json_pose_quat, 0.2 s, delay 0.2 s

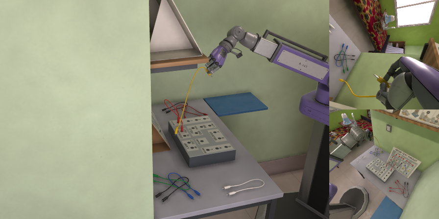R 632 -305 1278, 52 -47 -71, 68 74 0, 0, tips 19 38 104, 19 57 104, 7 33 70, -8 29 64, -17 31 56. Base. Camera 1735 858 1928, -53 -71 -47, -80 60 0
{"arm": {"position": [0.632, -0.305, 1.278], "rotation": [0.355, 0.336, 0.862, -0.137], "gripper": 0.000, "thumb": [0.019, 0.038, 0.104], "index": [0.019, 0.057, 0.104], "middle": [0.007, 0.033, 0.070], "ring": [-0.008, 0.029, 0.064], "little": [-0.017, 0.031, 0.056]}, "base": [0.000, 0.000, 0.000]}

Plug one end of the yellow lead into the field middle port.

{"arm": {"position": [0.633, -0.305, 1.278], "rotation": [0.355, 0.336, 0.861, -0.137], "thumb": [0.021, 0.055, 0.090], "index": [0.023, 0.041, 0.093], "ring": [-0.008, 0.029, 0.063], "little": [-0.016, 0.031, 0.057]}, "base": [-0.028, 0.011, -0.001]}
